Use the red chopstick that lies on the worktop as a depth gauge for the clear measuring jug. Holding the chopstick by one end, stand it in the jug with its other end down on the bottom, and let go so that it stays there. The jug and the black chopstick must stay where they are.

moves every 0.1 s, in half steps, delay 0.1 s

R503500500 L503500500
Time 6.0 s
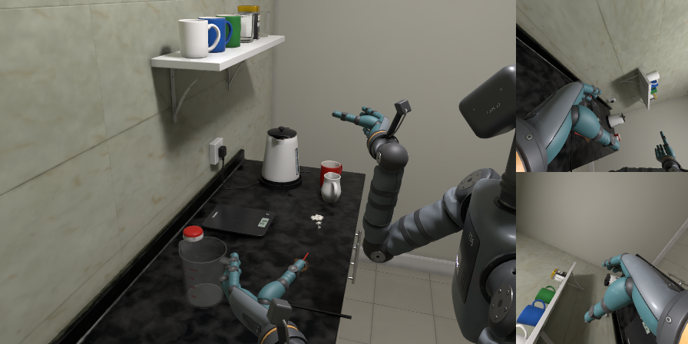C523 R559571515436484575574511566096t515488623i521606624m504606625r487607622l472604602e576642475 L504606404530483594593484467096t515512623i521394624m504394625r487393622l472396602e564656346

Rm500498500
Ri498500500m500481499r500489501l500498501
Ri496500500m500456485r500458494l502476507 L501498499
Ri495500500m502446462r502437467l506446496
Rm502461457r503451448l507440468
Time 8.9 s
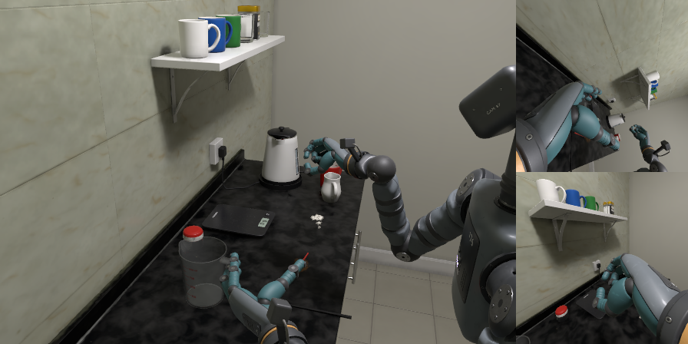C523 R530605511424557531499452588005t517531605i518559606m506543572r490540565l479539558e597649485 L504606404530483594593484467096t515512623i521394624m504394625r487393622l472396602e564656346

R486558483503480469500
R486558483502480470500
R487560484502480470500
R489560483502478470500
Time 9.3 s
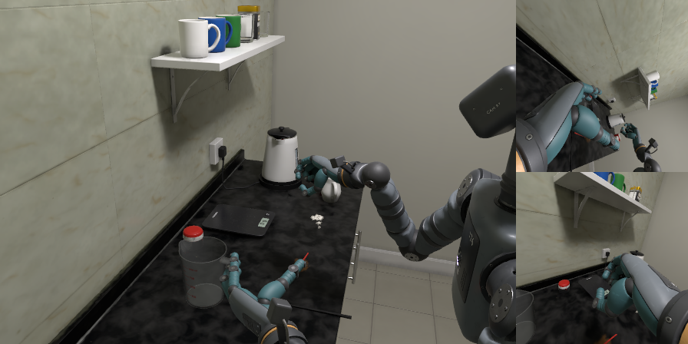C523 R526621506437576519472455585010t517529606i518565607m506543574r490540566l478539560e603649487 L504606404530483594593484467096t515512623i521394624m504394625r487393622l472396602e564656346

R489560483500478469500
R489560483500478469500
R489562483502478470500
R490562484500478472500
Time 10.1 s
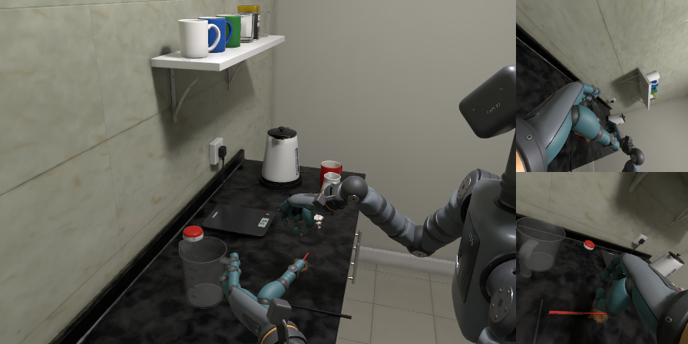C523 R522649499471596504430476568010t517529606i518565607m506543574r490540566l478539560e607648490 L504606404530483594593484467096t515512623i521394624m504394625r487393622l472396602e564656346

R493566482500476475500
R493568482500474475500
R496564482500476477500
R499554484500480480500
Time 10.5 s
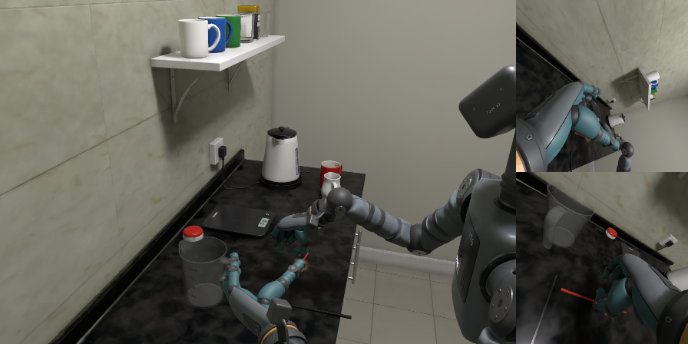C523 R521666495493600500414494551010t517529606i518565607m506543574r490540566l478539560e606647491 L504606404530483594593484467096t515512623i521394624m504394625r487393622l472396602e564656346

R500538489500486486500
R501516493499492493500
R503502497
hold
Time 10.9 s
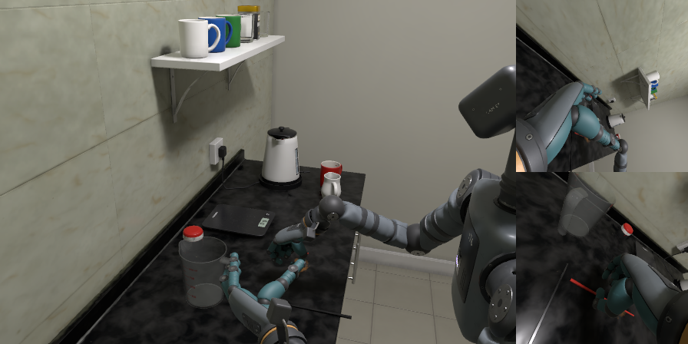C523 R521671493500600499410501545010t517529606i518565607m506543574r490540566l478539560e605647491 L504606404530483594593484467096t515512623i521394624m504394625r487393622l472396602e564656346

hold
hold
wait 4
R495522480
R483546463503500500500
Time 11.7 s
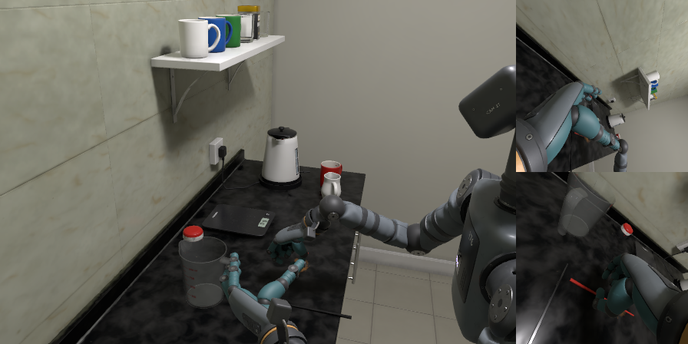C523 R521671493500600499411500545010t517529606i518565607m506543574r490540566l478539560e605647491 L504606404530483594593484467096t515512623i521394624m504394625r487393622l472396602e564656346

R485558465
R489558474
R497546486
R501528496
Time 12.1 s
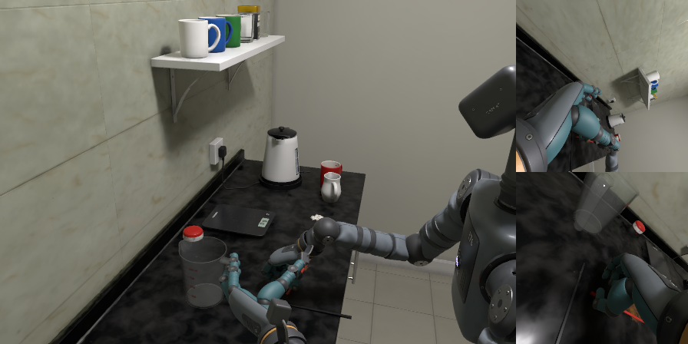C523 R518684486500600500411500545010t517529606i518565608m506543574r490540566l478539560e604651485 L504606404530483594593484467096t515512623i521394624m504394625r487393622l472396602e564656346

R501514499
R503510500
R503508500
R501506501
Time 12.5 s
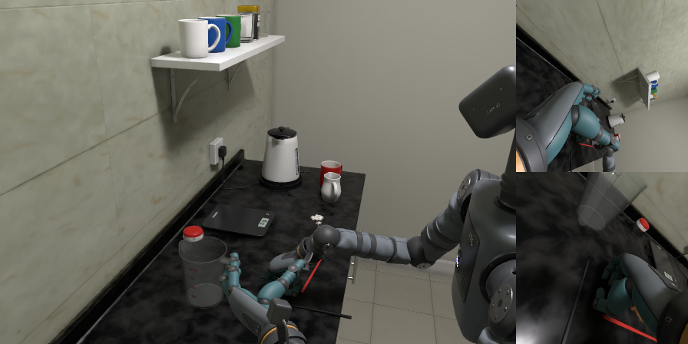C523 R518688486500600500411500545010t517529606i518565607m506543574r490540566l478539560e606652484 L504606404530483594593484467096t515512623i521394624m504394625r487393622l472396602e564656346

hold
R501500499
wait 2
R504484499
R510468502i500500501
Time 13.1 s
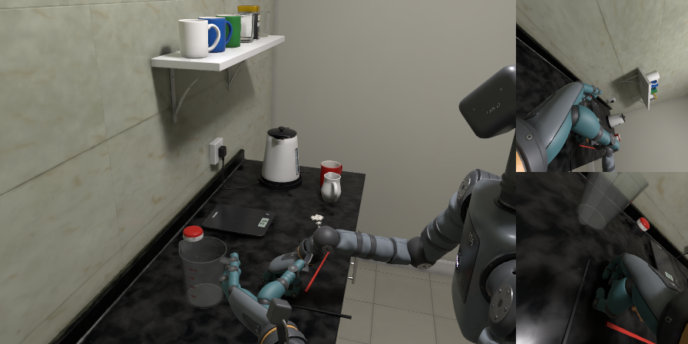C523 R518687486500600500411500545010t517529606i518565607m506543574r490540566l478539560e605652484 L504606404530483594593484467096t515512623i521394624m504394625r487393622l472396602e564656346

R521456507
R535454510
R551466515500498500500
R559486515
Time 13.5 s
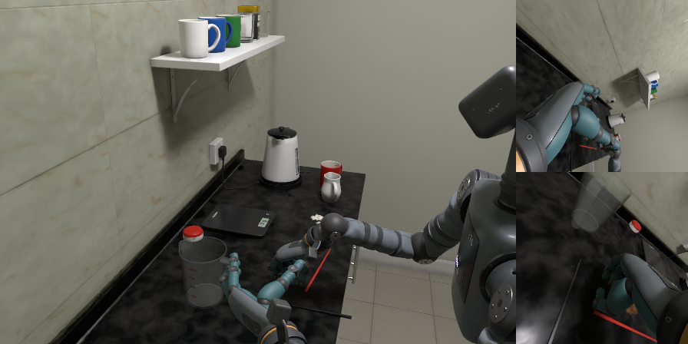C523 R523679488500600501410499545010t517529606i518565608m506543574r490540566l478539560e608651487 L504606404530483594593484467096t515512623i521394624m504394625r487393622l472396602e564656346

R559508515
R552526513499498499500
R534532509
R517530506
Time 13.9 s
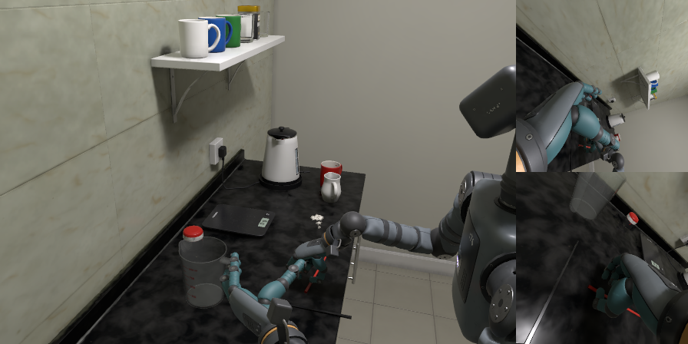C523 R535682491500600500410500543010t517529606i518565608m506543574r490540566l478539560e621649490 L505606404530483594593484467096t515512623i521394624m504394625r487393622l472396602e564656346

R507526501 L501500499
R501522499
R500516497
R501510499
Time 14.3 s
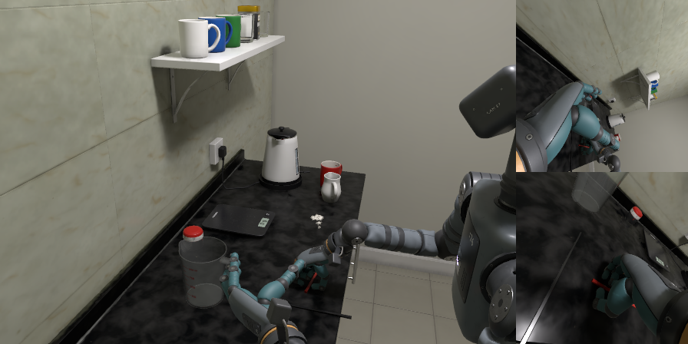C523 R536687491500600500410500543010t517529606i518565608m506543574r490540566l478539560e624650489 L504606404530483594593484467096t515512623i521394624m504394625r487393622l472396602e564656346

R501506499
R501506499
hold
R504504499500500500500
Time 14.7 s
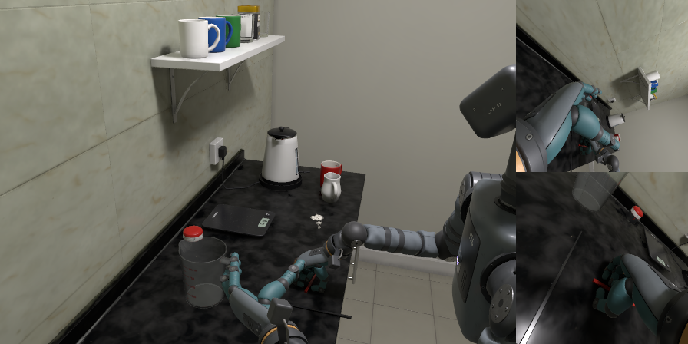C523 R536688491500600500410500543010t517529606i518564607m506543574r490540566l478539560e624650488 L505606404530483594593484467096t515512623i521394624m504394625r487393622l472396602e564656346

Ri499501501
hold
Rt500502501i500498501
Rt500505501i500496501
hold
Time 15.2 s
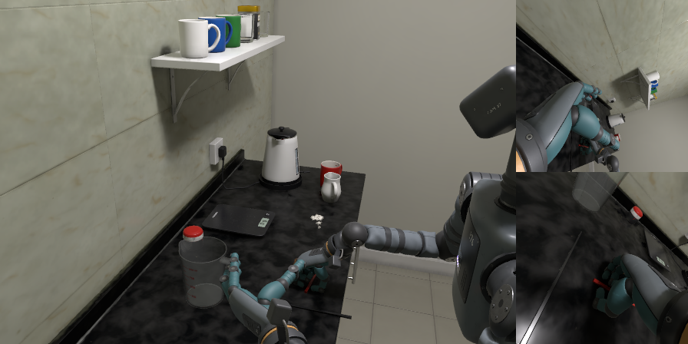C523 R536688491499600500410499543009t517530606i518564607m506543574r490540566l478539560e625650488 L504606404530483594593484467096t515512623i521394624m504394625r487393622l472396602e564656346

Rt500504500i500495500
Ri500495500
Ri500495500
Rt500502500i500495501
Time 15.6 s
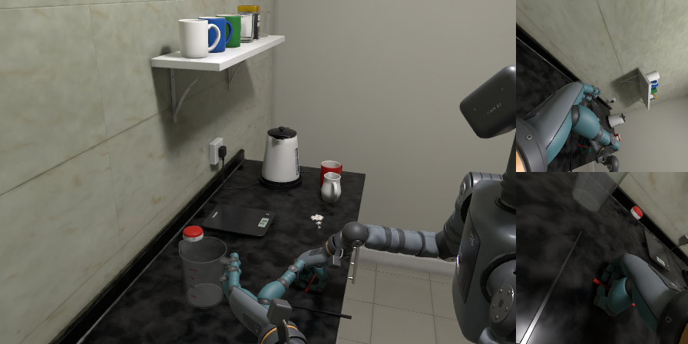C523 R536688491499600500410499543001t517535607i518557608m506543574r490540566l478539560e625650488 L504606404530483594593484467096t515512623i521394624m504394625r487393622l472396602e564656346

Rt500503500i500495501
Ri500495500
Rt500499500i500499500
Rt501505496i501494496m500500499r500500498l501500499
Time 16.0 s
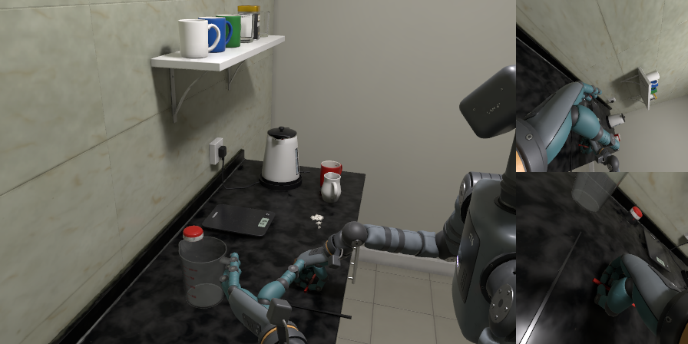C523 R536688492499600500410499543000t517536607i519554608m506543574r490540566l478539560e625650488 L504606404530483594593484467096t515512623i521394624m504394625r487393622l472396602e564656346

Rt502513492i503488492m500500497r500500497l501500497
Rt502517489i503484489r500500497
R503496497i503485490m500500497r500500497l501500497
R503486497t502516491i503484490m500500497r500500497
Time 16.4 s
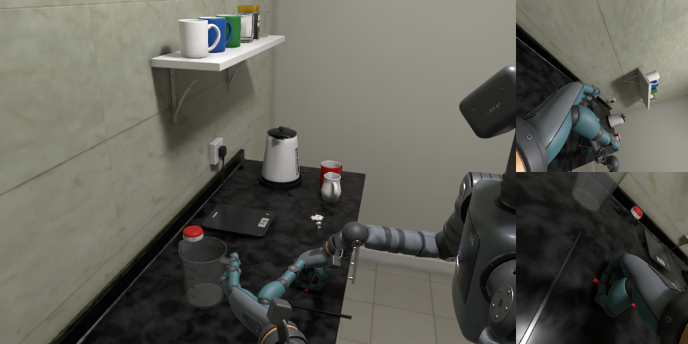C523 R536688491500600500410500543000t518538605i519553607m507543571r490540563l479539556e625650488 L504606404530483594593484467096t515512623i521394624m504394625r487393622l472396602e564656346

R501466499m500500497r500500497l500500498
R503450500t502516490i503484489m500500497r500500497l500500498e489486520
R503440500
R501442499m500500497r500501497l500501498
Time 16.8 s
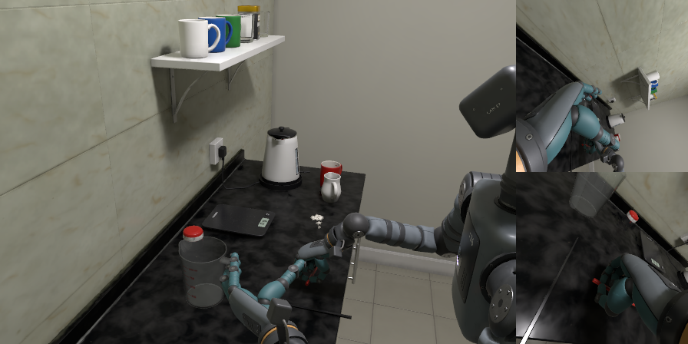C523 R536680491500600500410500543000t518538606i519553608m507544567r490540560l479539554e624648490 L504606404530483594593484467096t515512623i521394624m504394625r487393622l472396602e564656346

R501464499
R501488499m500500497l500501498
Rm500501498r500501499
hold
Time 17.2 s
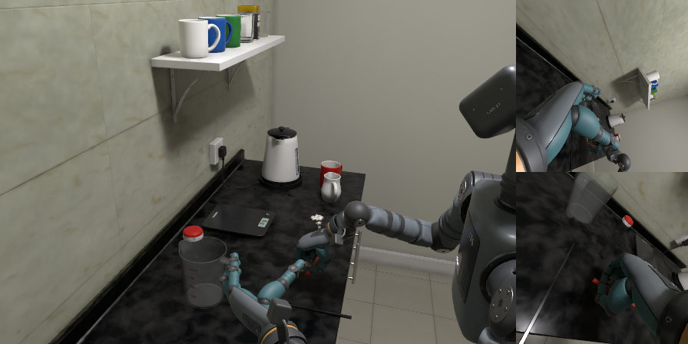C523 R536674491500600500410500543000t518538606i519553608m507544564r490541557l478541552e621647493 L504606404530483594593484467096t515512623i521394624m504394625r487393622l472396602e564656346

R499496499
R484482496499500504500m500501499r499501499l500501499
R468464493496500510500
R452442491491500514500
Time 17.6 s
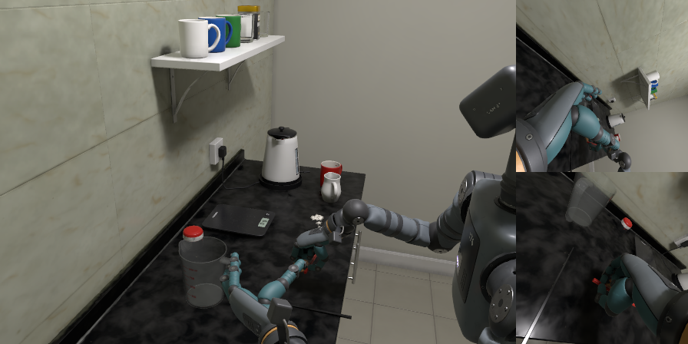C523 R533671491498600499410498543000t518538606i519553608m507545563r490542556l478541551e620647493 L505606404530483594593484467096t515512623i521394624m504394625r487393622l472396602e564656346

R441426488489500517500
R435422488487502518500
R434424487484504518500
R432426485483504520500
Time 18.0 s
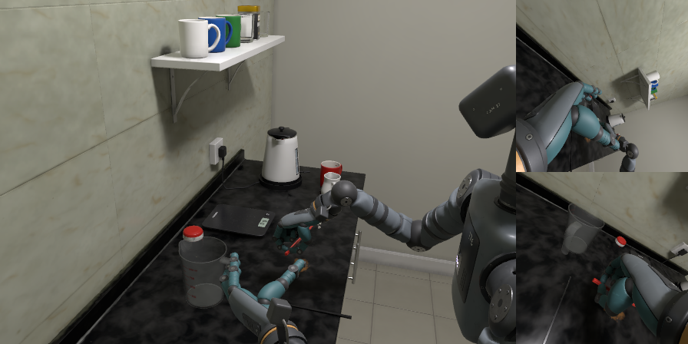C523 R517653488483598489411490545000t518538606i519553608m507545562r490542556l478542551e603645492 L504606404530483594593484467096t515512623i521394624m504394625r487393622l472396602e564656346

R429428482480506520500
R428430481477506520500
R427434480479506518500
R427436477477506517500
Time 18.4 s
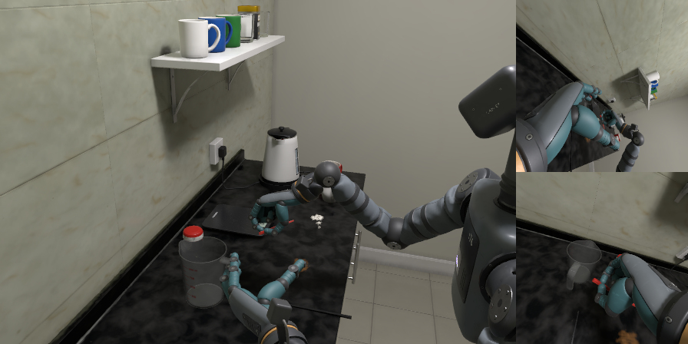C523 R500638484469592474415486551000t518538606i519553608m507545562r490542556l478542551e587641488 L504606404530483594593484467096t515512623i521394624m504394625r487393622l472396602e564656346

R425436475477506517500
R425436475479506515500
R425436475477508514500
R428438475476508515500
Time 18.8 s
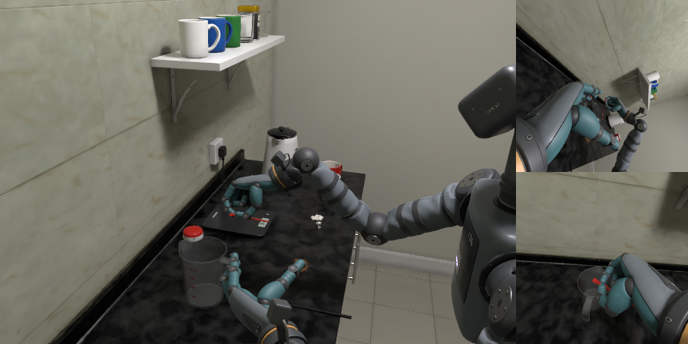C523 R484625479459583462419486556000t518538606i519553608m507545562r490542556l478542551e576636484 L504606404530483594593484467096t515512623i521394624m504394625r487393622l472396602e564656346

R427438474476508515500
R425440475474508517500e459448487
R424444477470508518500e467442501
R427450480469510520500e473444501
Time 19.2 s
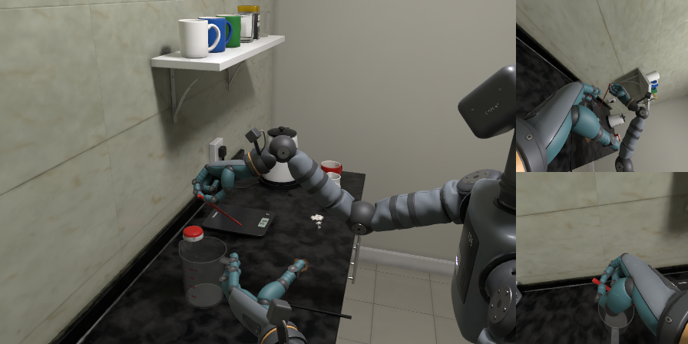C523 R464610472447567448424490564000t518538606i519553608m507545562r490542556l478542551e563622479 L504606404530482594593484467096t515512623i521394624m504394625r487393622l472396602e564656346

R432458477470510518500e477450494
R444466480473508518500e478462483
R458476483479506515500
R476486490487504510500
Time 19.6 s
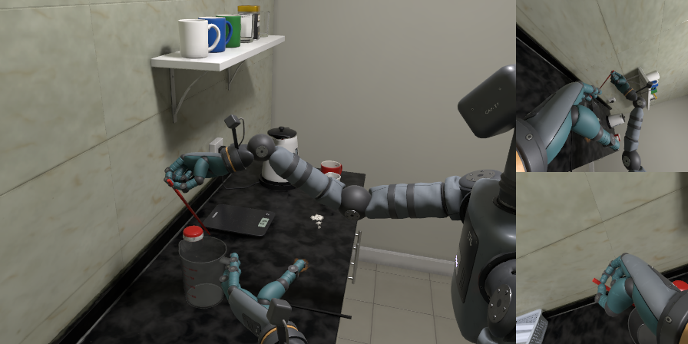C523 R450601467437548439428494570000t518538606i519553608m507545562r490542556l478542551e558613476 L504606404530483594593484467096t515512623i521394624m504394625r487393622l472396602e564656346

R493494499
R501498501499502501500
Rt503516491i504484487r500501500
R506500500
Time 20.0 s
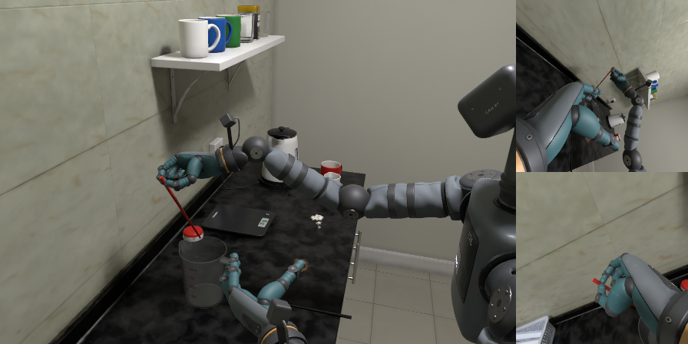C523 R449600466435545439429494571000t518538606i519553608m507545562r490542556l478542551e557613475 L504606404530483594593484467096t515512623i521394624m504394625r487393622l472396602e564656346

hold
hold
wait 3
R507500501
hold
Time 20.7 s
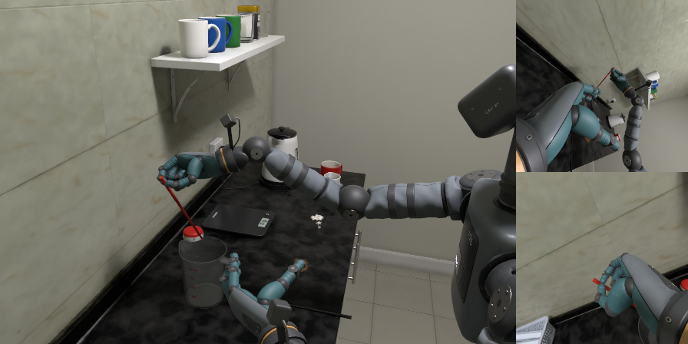C523 R449601466435546439430494571000t518538606i519553608m507545562r490543556l478542551e557613475 L504606404530483594593484467096t515512623i521394624m504394625r487393622l472396602e564656346

hold
hold
R503518500499500499500
R504540501497502494500
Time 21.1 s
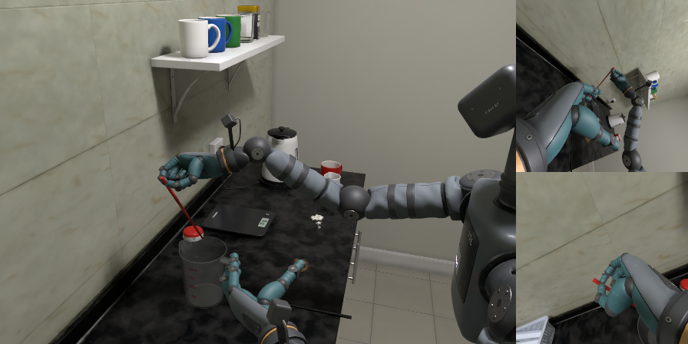C523 R449602467435546439430495571000t518538606i519553608m507545562r490543556l478542551e558614475 L504606404530483594593484467096t515512623i521394624m504394625r487393622l472396602e564656346

R506562503497502494500
R508576503499502496500
R511582506499502496500
R513582507
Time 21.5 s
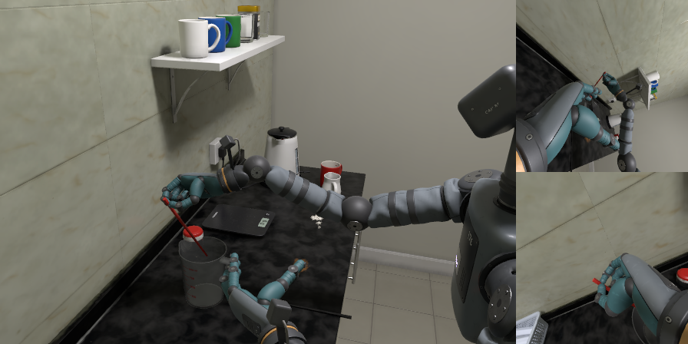C523 R450616467436547439431499572000t518538606i519553608m507545562r490543556l478542551e560620475 L504606404530483594593484467096t515512623i521394624m504394625r487393622l472396602e564656346

R511584509
R510580507
R508566506
R508546503
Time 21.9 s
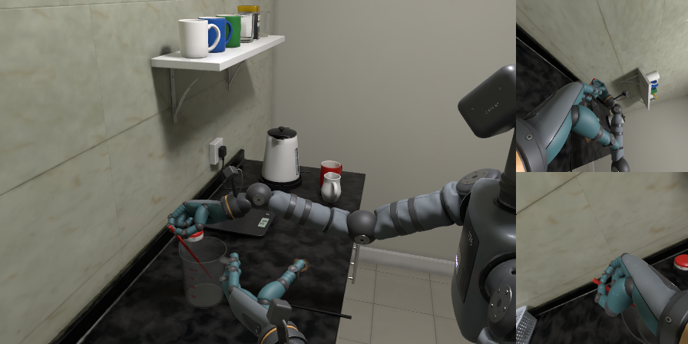C523 R452636469436548439431499572000t518538606i519553608m507545562r490543556l478542551e565630474 L504606404530483594593484467096t515512623i521394624m504394625r487393622l472396602e564656346

R507530501
R504522501
R503514500
R504508499
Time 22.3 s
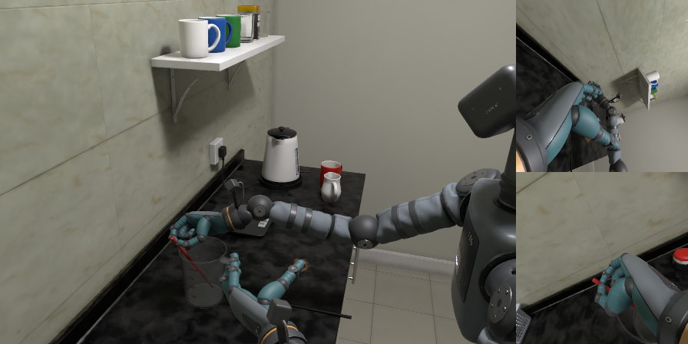C523 R452642469436548439431499572000t518538606i519553608m507545562r490543556l478542551e566632474 L504606404530483594593484467096t515512623i521394624m504394625r487393622l472396602e564656346

R504502499
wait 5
R503498497
hold
hold
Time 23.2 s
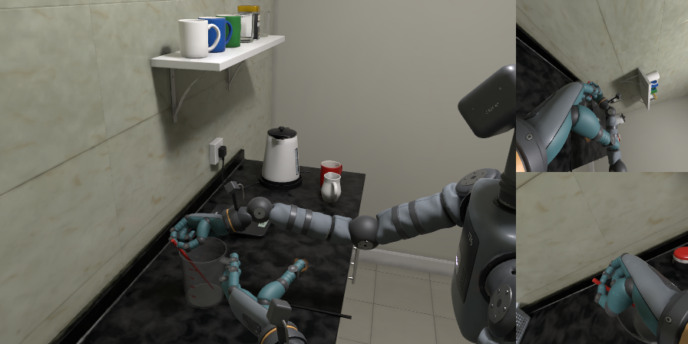C523 R452642469436548439431499572000t518538606i519553608m507545562r490543556l478542551e566632473 L504606404530483594593484467096t515512623i521394624m504394625r487393622l472396602e564656346

hold
Rt501508496i502491494
Rt499500500i500499500
Rt500499500i500501500
Rt500499500i500502500
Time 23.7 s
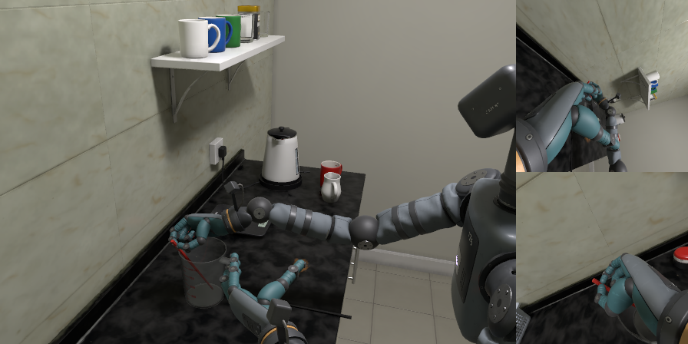C523 R452642469436548439431499572000t517536606i519554608m507545562r490543556l478542551e566632473 L504606404530483594593484467096t515512623i521394624m504394625r487393622l472396602e564656346

Rt501498499i500502499
Rt500497500i499503500
Rt500492501i499510500m500499504r500499502l500499503
Rt500492501i499511500m500498507r500498506
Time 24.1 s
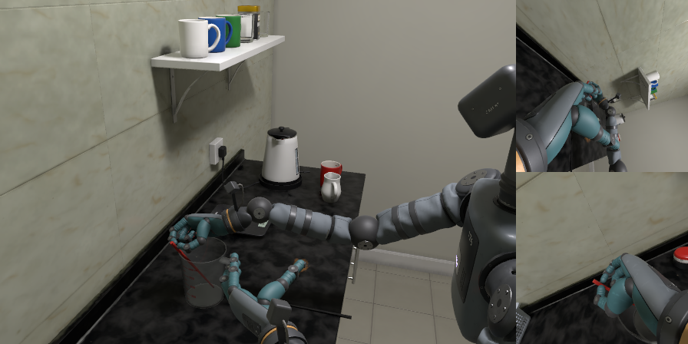C523 R452642469436548439431499572005t518532606i518559608m507545563r490543557l478541551e566632473 L504606404530483594593484467096t515512623i521394624m504394625r487393622l472396602e564656346

Rt500495500m500498507r500499505l501498506
Rm500500506l501499503
R511492506m500500505r500500502
R524480519r500500502l500500502
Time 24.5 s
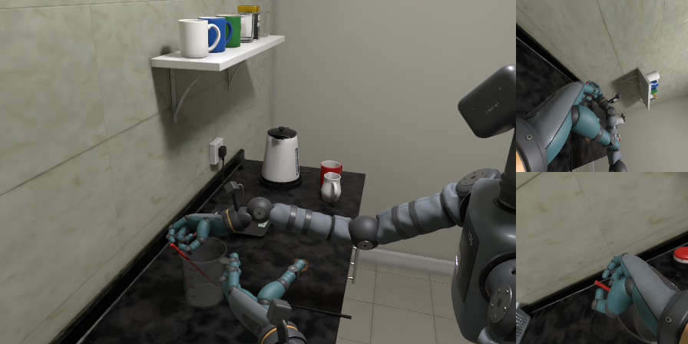C523 R453641470436548439431499572013t518527606i518567608m507543572r490541562l478540556e566632474 L504606404530483594593484467096t515512623i521394624m504394625r487393622l472396602e564656346

R541464530r500500502l500500503e524508536
R555450536r500500502l500500502
R565444535l501500502
R566438530r500499501
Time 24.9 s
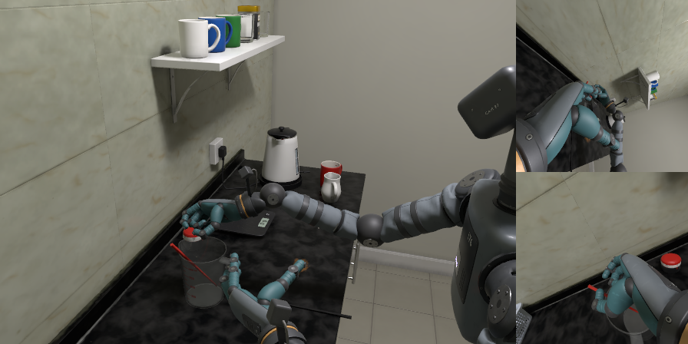C523 R461633476436548440431499572013t518527606i518567608m507543574r490541564l478539558e572635480 L504606404530483594593484467096t515512623i521394624m504394625r487393622l472396602e564656346

R566436527r500499501
R565436523r500499501
R559444517
R547456513
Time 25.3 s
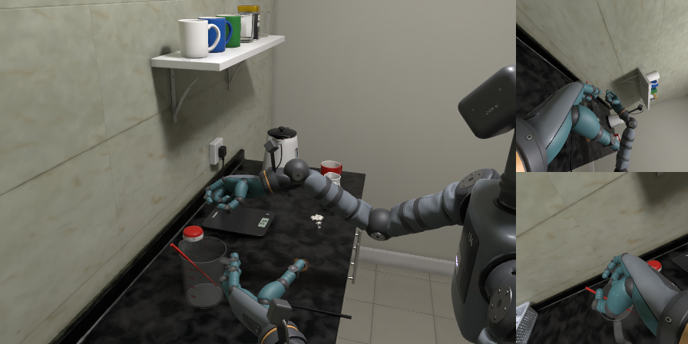C523 R476620482436548440431499572013t518527606i518567608m507543574r490540566l479539560e579635489 L504606404530483594593484467096t515512623i521394624m504394625r487393622l472396602e564656346

R530472507
hold
hold
R501498499
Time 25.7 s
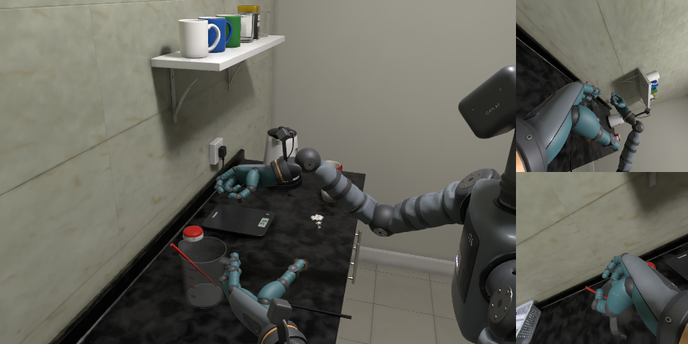C523 R481615483436548439431499572013t518527606i518567608m507543574r490540566l479539560e582634492 L504606404530483594593484467096t515512623i521394624m504394625r487393622l472396602e564656346

hold
hold
hold
hold
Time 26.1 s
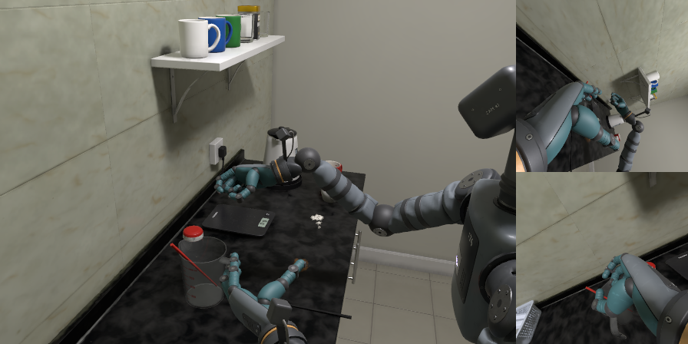C523 R481615483436548439431499572013t518527606i518567608m507543574r490540566l479539560e582634492 L504606404530483594593484467096t515512623i521394624m504394625r487393622l472396602e564656346

hold
hold
hold
hold
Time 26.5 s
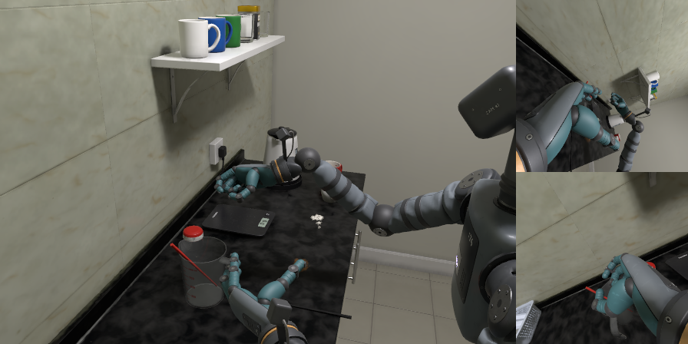C523 R481615483436548439431499572013t518527606i518567608m507543574r490540566l479539560e582634492 L504606404530483594593484467096t515512623i521394624m504394625r487393622l472396602e564656346

done
